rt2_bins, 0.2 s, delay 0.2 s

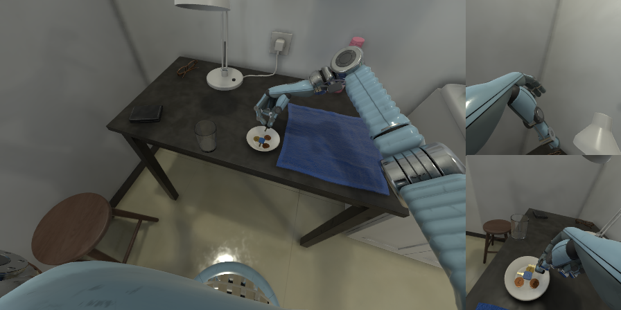R 586 -9 75, -44 5 -90, 27 96 -8, 0, tips 17 79 126, 18 97 126, 7 75 74, -10 64 59, -22 63 51. L 513 317 455, 80 -35 -48, -55 -74 -38, 108, tips 16 -23 126, 25 -155 127, 7 -155 127, -11 -156 122, -28 -156 103. Camera 155 15 478, 57 12 -82, 20 -98 0

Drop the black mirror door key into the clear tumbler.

0 128 128 128 128 128 128 255 129 128 128 128 128 128 128 128 128 128 128 128 128 128 128 128 128 128 128 128 128 0 128 128 128 128 128 128 128 128 128 128 128 128 128 128 128
